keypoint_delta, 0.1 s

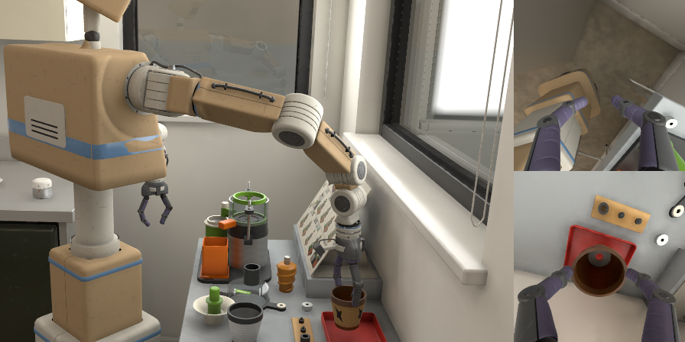R 242 634 1278, 6 100 2, -28 0 96, 79, tips 0 -48 146, 0 47 146. L -325 692 1880, 0 100 0, 87 0 50, 35, tips 0 26 146, 0 -26 146. Base. Camera 1525, 1 26 97, 100 -4 0

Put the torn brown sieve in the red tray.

R499499502496500514504500486t500522498i500468496 L500500500504500502496500497t500500500i500500500 B500500500
